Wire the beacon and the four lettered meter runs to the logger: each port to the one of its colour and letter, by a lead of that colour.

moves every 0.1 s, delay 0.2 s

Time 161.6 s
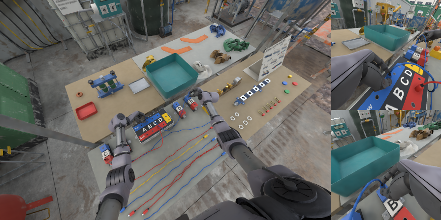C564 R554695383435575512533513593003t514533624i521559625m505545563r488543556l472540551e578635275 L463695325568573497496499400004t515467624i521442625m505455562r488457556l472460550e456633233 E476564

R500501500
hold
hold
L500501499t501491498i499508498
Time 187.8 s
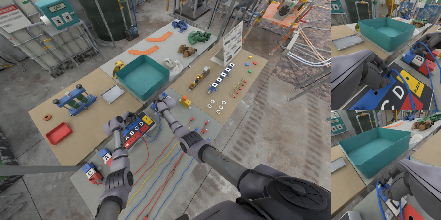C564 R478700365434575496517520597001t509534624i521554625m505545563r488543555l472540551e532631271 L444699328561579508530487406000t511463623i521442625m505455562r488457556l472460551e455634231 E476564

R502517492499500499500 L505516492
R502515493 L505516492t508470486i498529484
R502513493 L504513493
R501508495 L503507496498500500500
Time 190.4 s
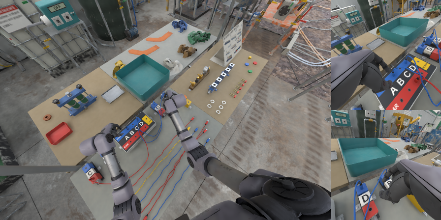C564 R503681359465593506505495600013t515527624i522566626m505543574r489540566l473538560e542644252 L426675290533594508545492411012t515473624i522434625m505456574r489460566l473462560e465649197 E476564

R527510487509494483500 L493501435497497513500
R527511487509494482500 L494502434497497514500
R527511486509493483500 L495504434497497515500
R527512486509493483500 L496505435496497515500
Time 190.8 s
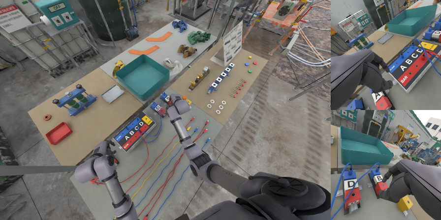C564 R516684354487598517493482598013t515527624i522566626m505543574r489540566l473538560e546647244 L422675263514599506551498414013t515473624i522434625m505456574r489460566l473462560e473650173 E476564

R529514486509493482500 L498508435496497516500
R527515486508494482500 L499510436496497517500
R527515486508494483500 L502513438495498517500
R528516486508493483500 L503515440495498518500
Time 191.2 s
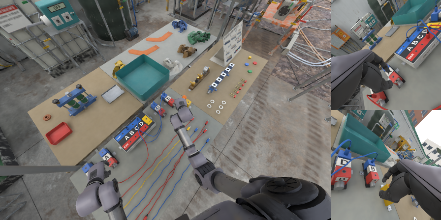C564 R528689349509595529477474594013t515527624i522566626m505543574r489540566l473538560e553650234 L420677236492600502554506416013t515473624i522434625m505456574r489460566l473462560e484641147 E476564

R528517485508493483500 L505517447494498519500
R527516486508494484500 L506518455495498518500
R525516488507494485500 L508518467495499515500
R523515488506494486500 L507517474496500513500
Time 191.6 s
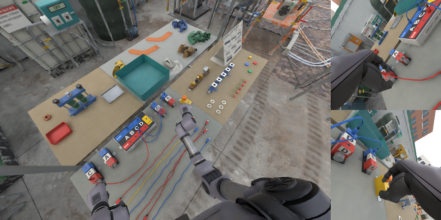C564 R540695344528587541462471588013t515527624i522566626m505543574r489540566l473538560e561651226 L420682213467594494554514417013t515473624i522434625m505456574r489460566l473462560e495625129 E476564

R521515489506494486500 L508517479496500513500
R520514489505495488500 L509519481495500513500
R517513490505495489500 L510523484495500514500
R516513492504495490500 L512527487494500516500
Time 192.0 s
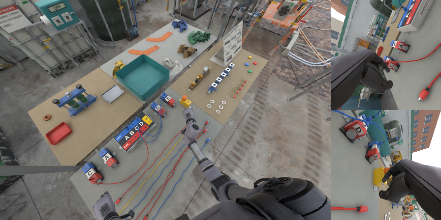C564 R549701339541576551449472582013t515527624i522566626m505543574r489540566l473538560e571650223 L423689202450586488552518416013t515473624i522434625m505456574r489460566l473462560e493619122 E476564

R513514492503495491500 L514531491494500517500
R512513494503496493500 L515534495494500516500
R508512496502497495500 L511530500496500512500
R505510498501499497500 L507523502497500507500
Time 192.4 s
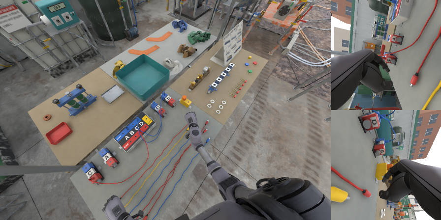C564 R556706336547567558441476577013t515527624i522566626m505543574r489540566l473538560e579649222 L428700196432571481547522415013t515473624i522434625m505456574r489460566l473462560e493623125 E476564

R501507499 L502513502
R501503500 L501507500
hold
hold
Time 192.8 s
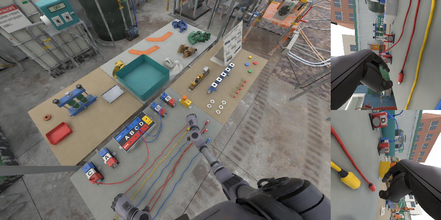C564 R558709335549564560439477575013t515527624i522566626m505543574r489540566l473538560e581649223 L430708197426564478545523414013t515473624i522434625m505456574r489460566l473462560e493627130 E476564

hold
R499508500 L499508500500502500500
R500515500 L499516500500504500500
R500518500501500500500 L499519500
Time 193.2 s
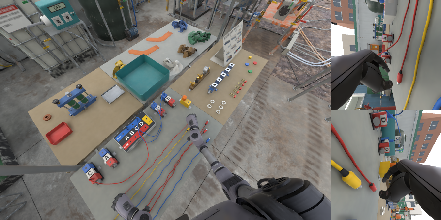C564 R558710335549564559439477575013t515527624i522566626m505543574r489540566l473538560e581649223 L430710197426564479545523413013t515473624i522434625m505456574r489460566l473462560e492627130 E476564

R500516500 L500517500501502500500
R500513500 L500513500
R500508500 L500509500500500500500
R500504500 L500505500
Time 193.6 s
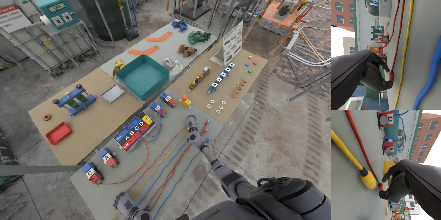C564 R558717335549563560439476575012t515527624i522566626m505543574r489540566l473538560e580649227 L430717197425564482541524412013t515473624i522434625m505456574r489460566l473462560e488630131 E476564

hold
Rt503499501
Lt503501501
Rt504501501i500498500 Lt503500501i500501500
Rt503504500i500494500 L500500500t503496501i500504500
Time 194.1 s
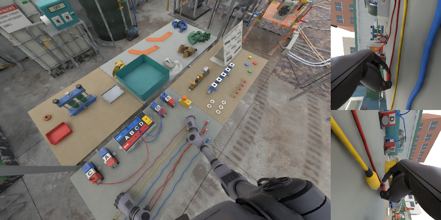C564 R557718335549563560439476575012t512528624i522566626m505543574r489540566l473538560e580649227 L430718197425563481542523412012t513472624i522434625m505456574r489460566l473462560e488631132 E476564

R501501500t503506500 Lt502495500
Rt503506500i500494500 Lt502494500i499505500
R500500500t502506500i499494500 Lt502494500i500505500
R499500499t502501500i499494500 L500499500t502499500i500501500
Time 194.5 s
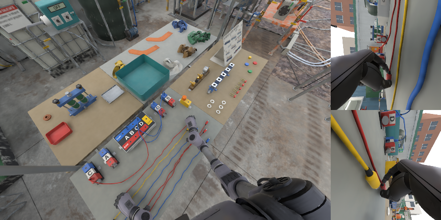C564 R558718335549563560439476575005t513532625i522560626m505543574r489540566l473538560e580649227 L430718197425564481542523412007t513469624i522438626m505456574r489460566l473462560e488631132 E476564

R499499497t502507498i499492497m500500499r500500499l500500499 Lt502492497i499508497m500500499r500500499l500500499
R498497497t503514495i499487494m500500497r500500497l500500497 L501497501t503485495i499514494m500500497r500500497l500500497
R497495497t502512497i499492496 L501494501501500499500t501489496i499511496
R495490499500501501500t502510497m500500497r500500497 L503488501503500493500t501492498i499507498m500500497r500500497
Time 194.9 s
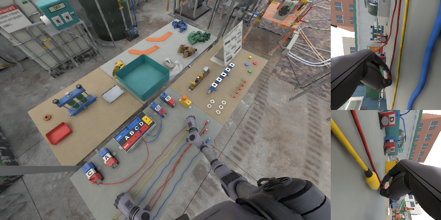C564 R557717334549564560439476575003t513533625i521558626m505543573r489540565l473538559e580649226 L430717197425564481542523412003t514467624i522440625m505456573r489460565l473462559e488631132 E476564

R493485499500502503500m500500497r500500497l500500498 L504482501505501486500m500500497r500500497l500500498
R489481502500504507500m500500497l500500498 L505479501508501479500m500500497l500500498
R486479506500506511500m500500497r500500497l500500498 L504480504510501474500m500500497r500500497l500500498
R483476511500508514500i499491497m500500497r500501497l500500498 L504481509510501474500m500500497r500499497l500500498
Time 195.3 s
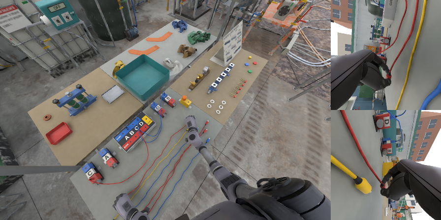C564 R554712334547566558442473577002t513534624i521558626m505543569r489540561l473538556e578650223 L432711197438577486545521414003t513466624i522440625m505456569r489460561l473462556e490625126 E476564

R481475513499510517500 L503482512509502477500
R481475513499510518500m500500497r500501498l500501498 L504486512508501482500t503492498i500508497m500500497r500499498l500499498
R481476513499510518500 L502488512506500486500t503490497i499511496m500500497r500499498l500499498
R483476514499511518500m500501497r500501498l500501498 L501491510504500490500t503487496i499512495
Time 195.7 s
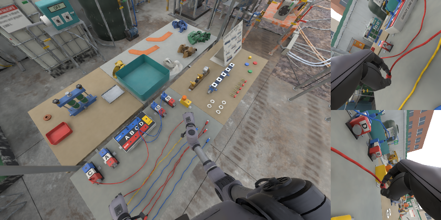C564 R547702339537577552460463584002t513534624i521558626m505543566r488541558l473538554e570651223 L435705202466594499550517415003t513466624i522440625m505456566r488459558l473462553e491620121 E476564

R484477515499511519500 L502492510503500492500t503485495i499514494m500499498r500499499l500499499
R485478516498511519500 L501492508502500492500t504483494i499516493r500499499l500499499
R487478517498511519500m500501499r500501499l500501499 L502492510503501491500t505481493i499517493
R488477520497511520500t502510497i499490496 L501488516504502488500l500499499
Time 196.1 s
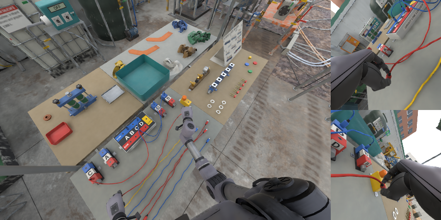C564 R539693344523586546484457589003t513534624i521558626m505544563r488542556l472539552e561651226 L436701206480598504552514416002t512466624i521442624m505455563r488458556l472461552e498620125 E476564

R490479521497511520500t502509498 L501483524505501485500t505485495i499513495
R490480522497511520500t502510497 L503477535506502481500t505487496i499512496
R490482521497511520500t503509498i499491497 L504473545507503478500t505485495i499514494
R490484519497510520500 L504471552506503479500t505483494i499516493
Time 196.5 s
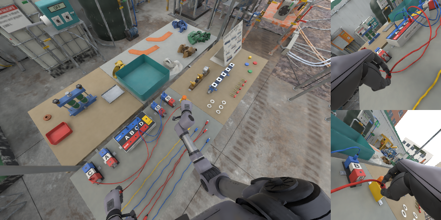C564 R534685352503592540510460591003t512533624i521558625m505545562r488543555l472540551e555650234 L437695216500599512553510416002t512465624i522441625m505455563r488457556l472460551e494624128 E476564

R491485519496510520500 L504472556505503481500t505482493i499517492
R492488518496510520500 L504475559504503483500i499517493
R491492517496511521500 L504477562504503484500
R491497515496510520500 L503481563503503486500
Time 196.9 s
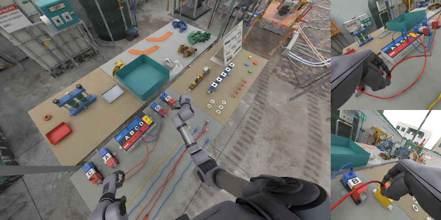C564 R529679360482592536534472590003t513533624i521558626m505545562r488543555l472540551e553648243 L440683239527594519551502414002t512465623i521442624m505455563r488457556l472460551e483638141 E476564

R491500515495510520500 L504485565502503486500
R491505515495510520500 L503492566501504487500t505486495i499514494
R489510514495510521500 L503498566501504487500t505484494i498516493
R490518513495509520500 L502509564501504487500t506482494i499517493
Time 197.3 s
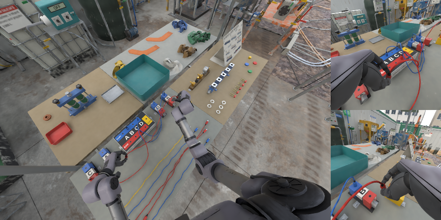C564 R524679367459584534554493584003t513533624i521558626m505545562r488543555l472540551e552647250 L442677269548586519545495411002t512465623i521441625m505455563r488457556l472460551e476649168 E476564

R491524512496508518500 L502519560500504487500
R493526509497506513500t503512496i499489496 L500529548500504489500
R494524506498504509500t503514496i499487495 L499534533500503492500
R496520503498502505500t503516495i499485494 L498532517500501496500
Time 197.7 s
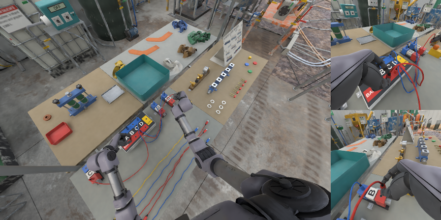C564 R520687371445576535562509578003t513534624i521558626m505545562r488543555l472540551e551645256 L444683290562577516539488409002t512465623i521441625m505455563r488457556l472460551e466650190 E476564

R498515501499501503500t503509498i499491497 L498526508501500498500
R500508501t503509497i499490496 L499515502
R500505500i500491497 L499508499t506485495i499514494
Lt505487496i499512495
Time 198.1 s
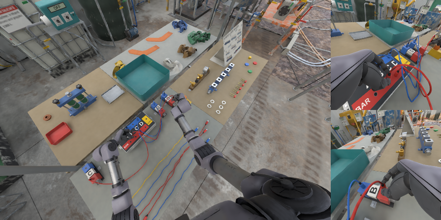C564 R519694372441573535563514577003t512534624i521558626m505545562r488543555l472540551e551644258 L443693295566573516536487408002t512465623i521441625m505455563r488457556l472460551e461650195 E476564

L500501500t505493498i500506498r500499500
Lt504493498
L500500500
hold
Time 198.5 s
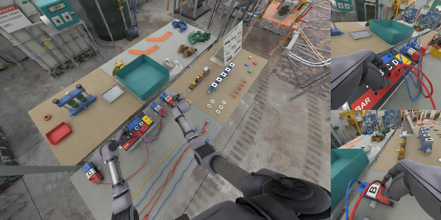C564 R519694372441573535563514577003t512534624i521558626m505545562r488543555l472540551e550644258 L443694295566574516537487408003t514466624i522440625m505455563r488457556l472460551e461650195 E476564

hold
R498502501498500500500 L501502499507500500500
R497504502497500500500 L503503498514500500500
R496504502496500500500 L503504497517500500500t502492498i499508497
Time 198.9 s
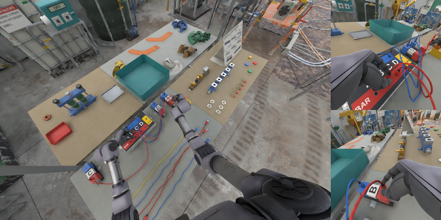C564 R518694372441574534563514577003t512534624i521558626m505545562r488543555l472540551e550643258 L443694295566573518537490408003t514466624i522440625m505455563r488456556l472460551e461650194 E476564

R496504502496500500500 L502504498516500500500t502490497i499510496
L501503499511499500500t502487496i499512496
R499501502499500500500 L500501499505499500500t502489497i499510497
Lt503492498i499506498
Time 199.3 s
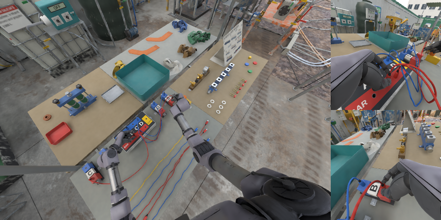C564 R517696373441575530563518576003t512534624i521558626m505545562r488543555l472540551e549642261 L444695295565568533537510408003t513466624i522441625m505455563r488456556l472460551e460651187 E476564

Lt504493498
hold
Rt504509498
hold
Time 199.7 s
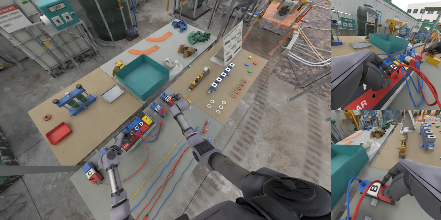C564 R517696373441575530563518576003t512534624i521558626m505545562r488543555l472540551e549642262 L444695294565568534537511408003t514466624i522440625m505455563r488456556l472460551e460651186 E476564

hold
R500501500498500499500 L501502501
R500503500497500499500 L501503501
R500503501 L501503501
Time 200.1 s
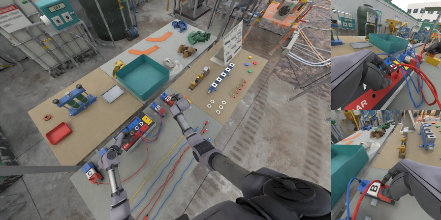C564 R517696373442576530563519576003t513533624i521558626m505545562r488543555l472540551e548642262 L444695294565568534537511408003t514466624i522440625m505455563r488456556l472460551e460651186 E476564

R500504500 L500503500
R500504500 L500504500
R500504500 L500505500
R500505500 L500505500t501492498
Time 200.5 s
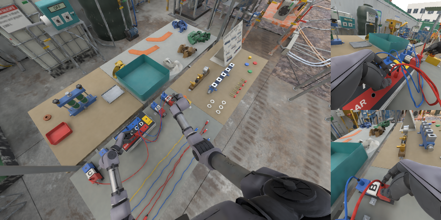C564 R517698373442576528563520575003t513533624i521558626m505545562r488543555l472540551e548641263 L444697295565568534537511408003t514466624i522440625m505455563r488456556l472460551e460651187 E476564

R500505499 L500505499
R500506498t501510497i499490496 L501506498i500508497
R500506497t501513496i499488495 L501506498t501490497i499510497
Rt502515495i499486494 L501505498t501488496i499512496
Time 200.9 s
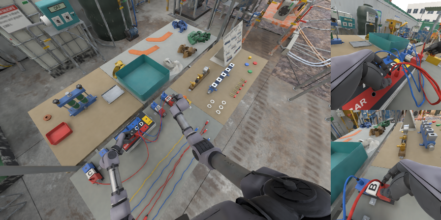C564 R517699374442576529563519575003t514533624i521558625m505545562r488543555l472540551e548641263 L444699295565568534537511408003t515466624i522440625m505455563r488456556l472460551e460651187 E476564

R500504498t503517494i499485494 Lt501486495i499514495
Rt504519493i499484493 Lt501484495i499516494
Rt504521492i498482492 Lt501482494i499518493
R501503498499500500500t505524491i498478490 Lt501479492i498521491
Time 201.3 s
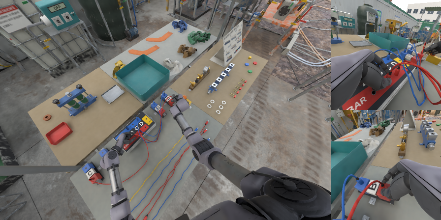C564 R517700373442576529563519575002t512534624i521557625m505545562r488543555l472540551e548641263 L444699294565567534537511408002t514465623i522441625m505455563r488456556l472460551e460651186 E476564

R500504499497500500500t506531486i498472484 L500503499499500499500t503471487i498527486
R500505500495500500500t507532486i498471484 L500505499499500498500t504470486i498528485
R500508498t507532485i497471484 L501509498t505469486i498529484
R502512495t509532485 L502512495
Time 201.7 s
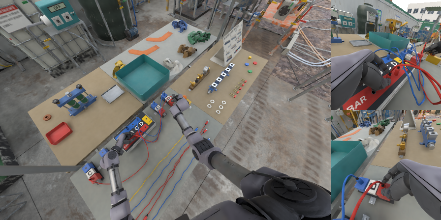C564 R517700374441577526563523575001t510534624i521556624m505545562r488543555l472540551e548640264 L444700294567566534538509408001t512464623i521442625m505455563r488456556l472460551e459651187 E476564

R503515494 L503514494
R502516493 L504516494t506470486
R502514493 L504516494
L503513494
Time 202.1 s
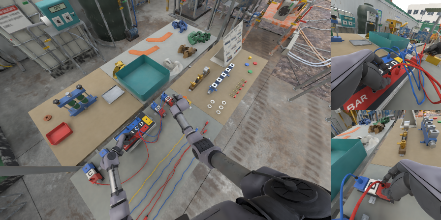C564 R517701373441577526562522575001t511535623i521556625m505545562r488543555l472540551e548640264 L444701294567566535538510408000t513463623i522440625m505455563r488456556l472460551e459651186 E476564

R501508496 L502507498
R501503499 L502500502
R500502499 L502499502
R500502499
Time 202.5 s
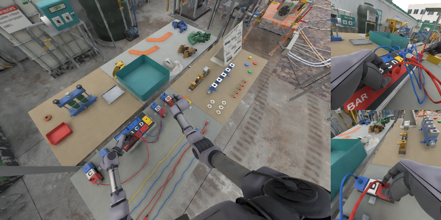C564 R517701374441577526563523575001t511535623i521556625m505545562r488543555l472540551e548640265 L444701294567566534538509408000t515462622i522440625m505455563r488456556l472460551e459651187 E476564

hold
Rt508531486i497470483
Rt506524491i498477489 Lt504478491i498524489
R500501500t502508498i499492497 L501500501t501492498i499509497
R500499500t501500500i500501500 Lt500501500i500499500
R500498500t500499500 L501499501
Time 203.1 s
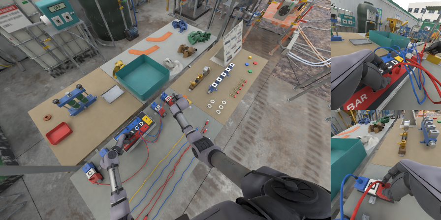C564 R517701374442577525563523574002t510534624i521557625m505545562r488543555l472540551e547640266 L444701294566567533538509408001t514463623i522439625m505455563r488456556l472460551e459650187 E476564

R501497499i500501500 L500497500i500499500
R507489497t501499500 L494490500t500500499
R513481494t501497500i500502500 L486482498t500502500i500498500
R516470492t502494500i501505500m500499503r500499503l500499502 L482471498t500504500i500497500
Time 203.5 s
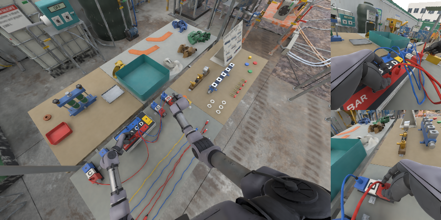C564 R518699373442577525563523574004t510533624i522559625m505545562r488543555l472540551e548640264 L443699294567567534538509408003t514465623i522438626m505455563r488456556l472460551e458650187 E476564

R514465492500499499500t503495500i501506500m500498507r500499505l501498505 L483466494t500506501m500501504r500502504l500501503
R514468489502496494500t503497501m500498508r500499506l501498506 L486467481498498504500t501506501m500501506r500501505l500501504
R512479485504493489500m500499507r500499506l500499505 L489474464495495509500t501504501m500500506r500501505l500501504
R510492479506491484500t502499500i500501500m500500505r500499505l500500504 L491484449493492512500t501503501m500500506r500501505l500501505
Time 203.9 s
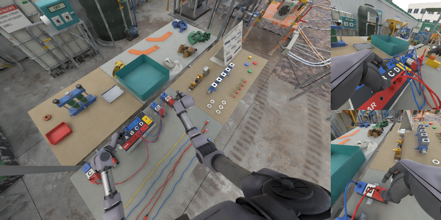C564 R524686370444579525562520576011t513528624i522565625m505543569r488542560l473538555e554644258 L436687291565568534538509408009t514470623i522435626m505456566r488458559l472461553e454650181 E476564

R509499477507489481500t501500500r500499504 L492490440492491514500m500500505r500501504
R508504476507488479500m500501502 L492495437491491515500m500501504r500502504l500501504
R509507476507487479500 L493499437490491516500r500501503
R508508476506487480500 L494502439490491516500m500500501
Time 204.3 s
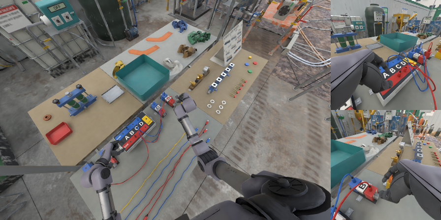C564 R529684361462589526552498585012t515527624i522565625m505543573r489540565l473538559e555647248 L432682268546583532547507412012t515473624i522435626m505456573r489459564l473462558e461648160 E476564

R507509476506487480500 L495503439489491516500m500500501
R507510476506487480500 L495505438488491516500
R507511475506488481500 L496507440488491516500
R507511475506487480500 L497509440488491517500
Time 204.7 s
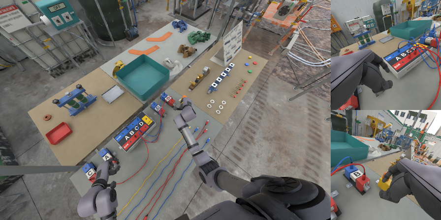C564 R533688351483594528532478592012t515527624i522565625m505544574r489540566l473538559e556650236 L429683243523595523557506418012t515473624i522435626m505457574r489460566l473462559e472640141 E476564

R507512474506487480500 L498511440487491517500
R507512474505487480500 L499512442487492517500
R507512474505487481500 L500513445487492517500
R507512474505486480500 L501514447487492517500
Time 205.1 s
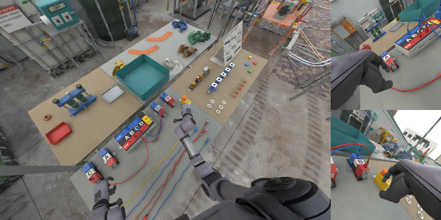C564 R537693341505593535506465593012t515527624i522565625m505544574r489540566l473538559e558650224 L427686218498600508566507425012t515473624i522435626m505457574r489460566l473462559e487629129 E476564

R507513473505486481500 L503515451487492516500
R507513474504486481500 L504515455488493515500
R507514473504487481500 L505515457489493514500
R507513474504487481500 L505516458489493515500
